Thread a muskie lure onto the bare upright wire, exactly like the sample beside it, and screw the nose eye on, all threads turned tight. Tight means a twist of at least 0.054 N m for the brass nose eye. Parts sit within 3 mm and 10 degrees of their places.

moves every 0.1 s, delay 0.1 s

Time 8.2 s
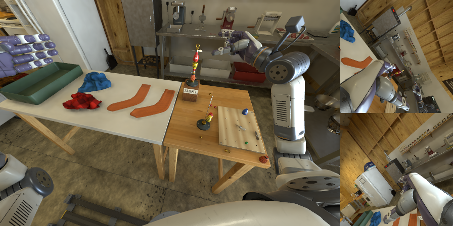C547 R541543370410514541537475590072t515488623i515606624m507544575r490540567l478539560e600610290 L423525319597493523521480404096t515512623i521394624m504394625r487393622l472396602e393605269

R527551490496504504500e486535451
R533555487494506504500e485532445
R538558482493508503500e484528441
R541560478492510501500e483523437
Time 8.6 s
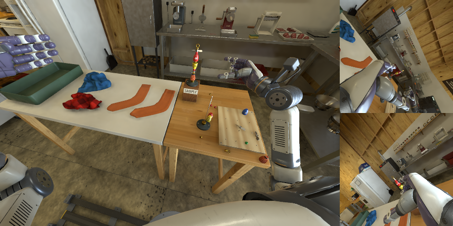C547 R553565365412512546543483588072t515488623i515606624m507544575r490540567l478539560e594625270 L423525319597493523521480404096t515512623i521394624m504394625r487393622l472396602e393605269

R543559473490512500500e483517436
R545558467489513498500e482510435
R545555462489513497500e482504435
R545551458489513496500e483498436
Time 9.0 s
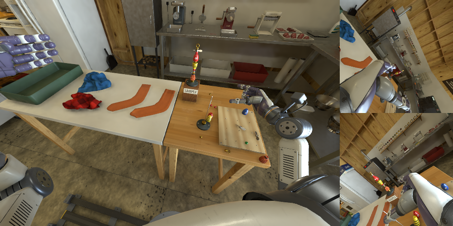C547 R571590354421519558558494581072t515488623i515606624m507544575r490540567l478539560e587632244 L423525319597493523521480404096t515512623i521394624m504394625r487393622l472396602e393605269

R544545455489513494500e484493440
R542540453489512493500e483489443
R538534451489511493500
R536529451489510493500
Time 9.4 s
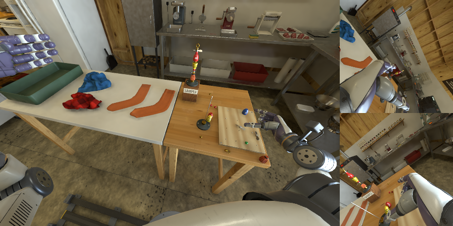C547 R589608335434535567572501570072t515488623i515606624m507544575r490540567l478539560e580630219 L423525319597493523521480404096t515512623i521394624m504394625r487393622l472396602e393605269

R533524452490510492500
R529519455490509492500
R524514459491507493500
R521510464492506493500
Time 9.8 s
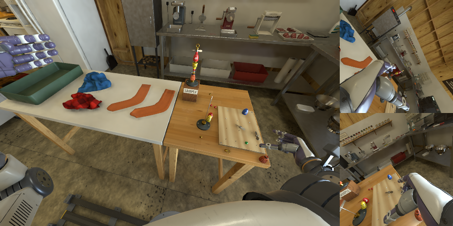C547 R603618316448551569581502559072t515488623i515606624m507544575r490540567l478539560e573622200 L423525319597493523521480404096t515512623i521394624m504394625r487393622l472396602e393605269

R518507469493505494500
R515505473494504495500
R511503479495503496500
R507502486497502497500
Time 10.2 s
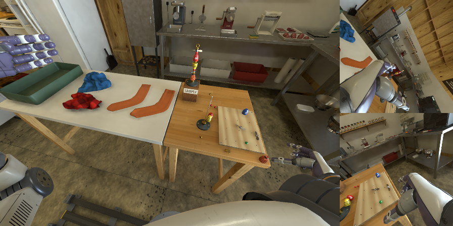C547 R610621304457560567584501554072t515488623i515606624m507544575r490540567l478539560e569615190 L423525319597493523521480404096t515512623i521394624m504394625r487393622l472396602e393605269

R503500493
R501500498
hold
hold
R501508499500501500500t500502501i500498501e500495496
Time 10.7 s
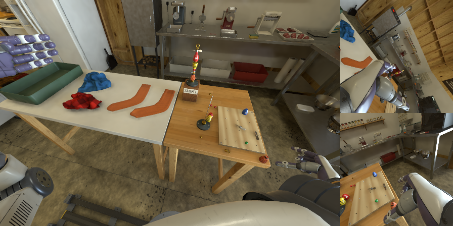C547 R612621300460563566585500552072t515488623i515606624m507544575r490540567l478539560e568613188 L423525319597493523521480404096t515512623i521394624m504394625r487393622l472396602e393605269

R502515497t500512502i500489502e502489490
R502519495t500512501i500488501e504484488
R502519495t500512501i500490500e505484489
R501517497499500500500i500494499e505488493
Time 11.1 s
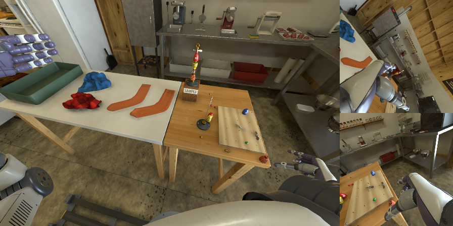C547 R612626300460563566586500552058t515496624i515595627m507544575r490540567l478539560e569609184 L423525319597493523521480404096t515512623i521394624m504394625r487393622l472396602e393605269

R500516499i500491499e504493496
R499513502t500503498i500489500e502499500
R498511504t500507499i500489500
R497509505t500509500i500495500
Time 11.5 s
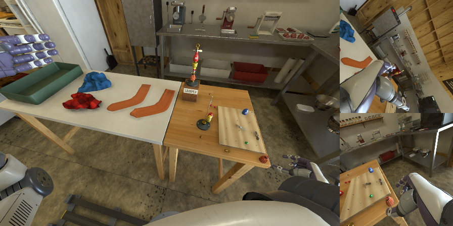C547 R612632299460564566586500552044t515504625i515583625m507544575r490540567l478539560e570606182 L423525319597493523521480404096t515512623i521394624m504394625r487393622l472396602e393605269

R498508504t500511500i500495500
R499505502t500499500i500498500
R499502501t500507499i500488498m500500498r500500498l501500499
Rt500503500i500498500m500500499r500500499l501500500
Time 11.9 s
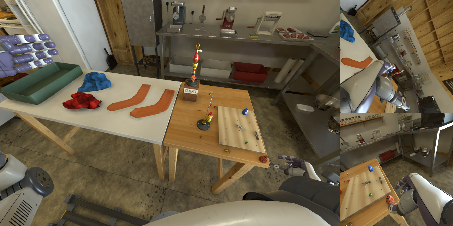C547 R612636301460564566586500552031t515514625i515576626m507544575r490540567l478539560e569608184 L423525319597493523521480404096t515512623i521394624m504394625r487393622l472396602e393605269

Rt500504500
Rt500505500i500498500
R499504503t500502500i500502500
R495511508
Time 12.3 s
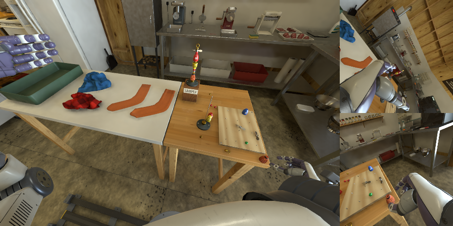C547 R611636301460564566586500552025t515518624i515572625m507544574r490540566l479539560e569608184 L423525319597493523521480404096t515512623i521394624m504394625r487393622l472396602e393605269

R492517512
R491519513e496512510
R493517511e502506506
R495514508e505502503
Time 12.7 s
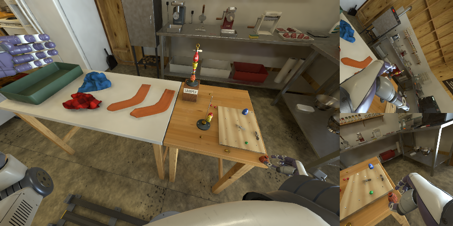C547 R609641304460564566586500552025t515519624i515574625m507544574r490540566l479539560e568613187 L423525319597493523521480404096t515512623i521394624m504394625r487393622l472396602e393605269

R497509505e504500502
R498504502e502500501
hold
hold
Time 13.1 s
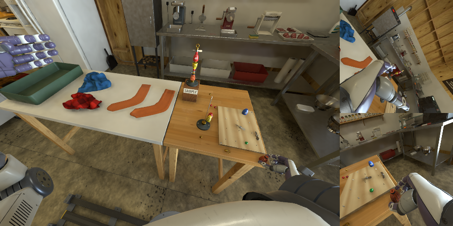C547 R607646307460564566586500552025t515519624i515574625m507544574r490540566l479539560e569613188 L423525319597493523521480404096t515512623i521394624m504394625r487393622l472396602e393605269

Rt500505500i500495500
hold
Rt500505500i500495500
Rt500504500i500495500
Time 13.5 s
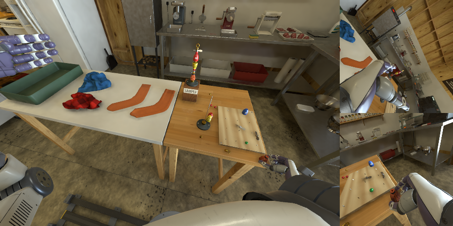C547 R607645307460564566586500552021t515522624i515572625m507544574r490540566l479539560e569613188 L423525319597493523521480404096t515512623i521394624m504394625r487393622l472396602e393605269

Rt499504500
Rt500504500i500495500
Rt500501500i500499500
Rt500505499i500495499m500500499r500500499l500500499
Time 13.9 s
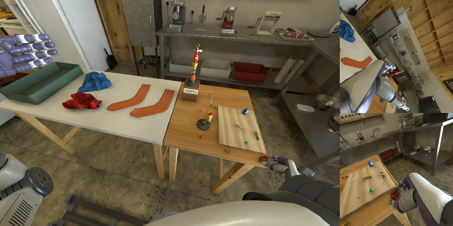C547 R607645307460564566586500552014t515526625i515567626m507544574r490540566l479539560e569613188 L423525319597493523521480404096t515512623i521394624m504394625r487393622l472396602e393605269

Rm500500497r500500497l500500497
Rt500506498i500493498
Rt500506499m500500497r500500497l500500497
Rm500500497r500500497
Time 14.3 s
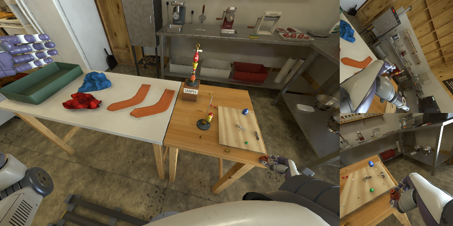C547 R607645307460564566586500552013t515527624i515565625m507544571r490540563l479539557e569613188 L423525319597493523521480404096t515512623i521394624m504394625r487393622l472396602e393605269

Rt500507499m500500497r500501498l500501498
R500499500m500500497r500501498l500501498
R499490501i501494499
R497479503500499500500r499501498
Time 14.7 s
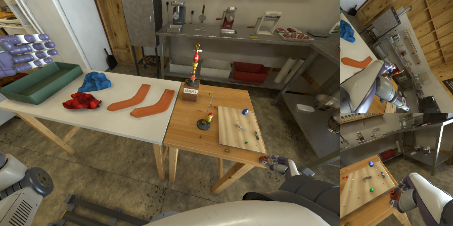C547 R607645307460564566586500552013t515527625i515565625m507544567r491541560l479540554e569613188 L423525319597493523521480404096t515512623i521394624m504394625r487393622l472396602e393605269

R487470512500496500500t500507498m500500499l500500499
R477468522500494500500
R470466529500492500500t500507498i501493498r500501499
R466466533500491500500t500508498i501492498m500500499
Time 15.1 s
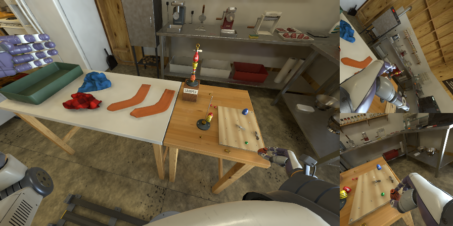C547 R601633313456564563583500557012t515527624i515566625m507544566r490541559l478541553e572615191 L423525319597493523521480404096t515512623i521394624m504394625r487393622l472396602e393605269

R465466533500490500500l501501499
R465465533500490500500
R465465533500490500500t501508498m500501499
R465466533500490500500
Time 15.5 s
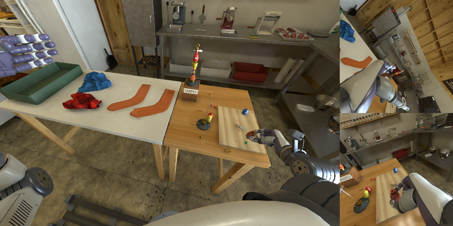C547 R586619326448564557574500567012t515527624i515565625m507544565r490542558l479541553e582621204 L423525319597493523521480404096t515512623i521394624m504394625r487393622l472396602e393605269

R465466533500490500500
R465465533500490500500
R465465534500491500500
R465466533500491500500
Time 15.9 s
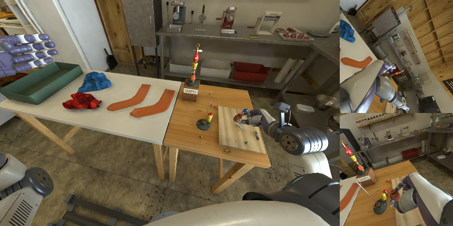C547 R572605340441564549564500577013t515527624i515565625m507545564r490542558l479541553e596624227 L423525319597493523521480404096t515512623i521394624m504394625r487393622l472396602e393605269

R464465533500490500500
R465466533500490500500
R468471531500492500500
R471479527500494500500
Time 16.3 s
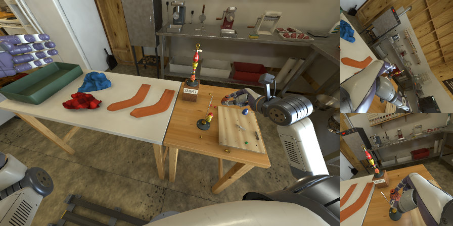C547 R557591353435564541554500584013t515527624i515565625m507545564r490542558l479541553e607618256 L423525319597493523521480404096t515512623i521394624m504394625r487393622l472396602e393605269

R475493521500496500500
R481504515
R489506508
hold
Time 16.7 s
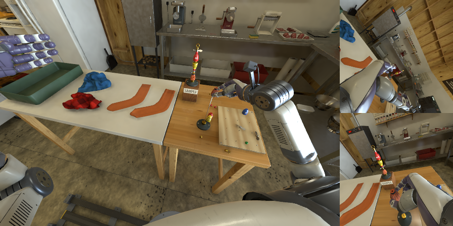C547 R548589361433565538549500587013t515527624i515565625m507545564r490542558l479541553e608613272 L423525319597493523521480404096t515512623i521394624m504394625r487393622l472396602e393605269

hold
hold
R500501500
R500502500
R500503500
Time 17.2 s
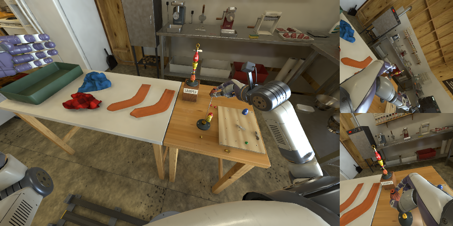C547 R547589361433564538549500587013t515527624i515565625m507545564r490542558l479541553e608613272 L423525319597493523521480404096t515512623i521394624m504394625r487393622l472396602e393605269

R500504500
R500505500
R500506499
R500506500
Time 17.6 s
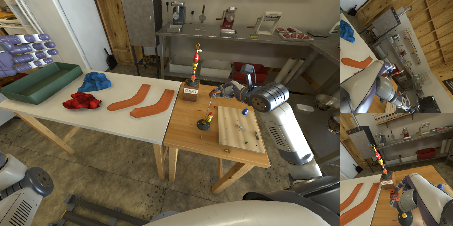C547 R547591361433564538549500587013t515527624i515565625m507545564r490542558l479541553e607614271 L423525319597493523521480404096t515512623i521394624m504394625r487393622l472396602e393605269

R500505500
R500504500
hold
hold
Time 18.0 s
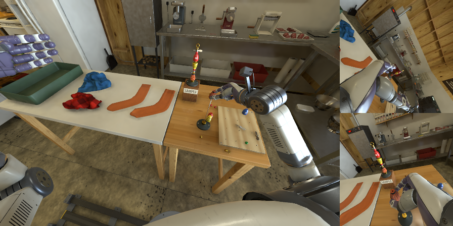C547 R547593361433564538550500587013t515527624i515565625m507545564r490542558l479541553e607615270 L423525319597493523521480404096t515512623i521394624m504394625r487393622l472396602e393605269

hold
R500511500
R500522500500499500500e498507484
R500533500500497500500e497509477
R501537500500496500500e497509474
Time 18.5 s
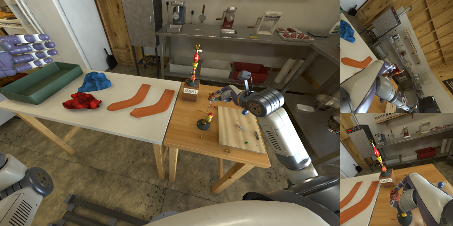C547 R547596361433564538549500587013t515527624i515565625m507545564r490542558l479541553e606617266 L423525319597493523521480404096t515512623i521394624m504394625r487393622l472396602e393605269

R501542501500495501500
R500543501500494500500
R500544501500494500500t499507499r500500499
R500543500500494500500
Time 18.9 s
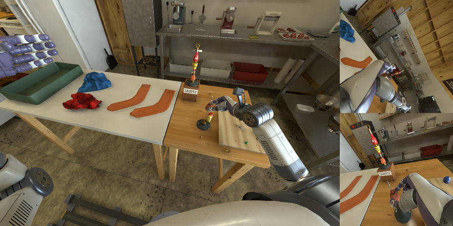C547 R547614361430564532543500591012t516528624i515565625m507545564r490542558l479541553e604620256 L423525319597493523521480404096t515512623i521394624m504394625r487393622l472396602e393605269

R501543500500495500500
R501540500500495500500
R501533501
R500523500500498500500
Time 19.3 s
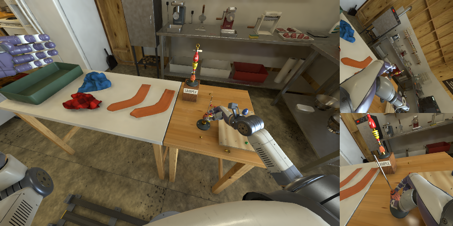C547 R547629361428564527536500593011t514528624i515565625m507545564r490542557l479541552e604621250 L423525319597493523521480404096t515512623i521394624m504394625r487393622l472396602e393605269

R500512500
hold
R500501500
hold
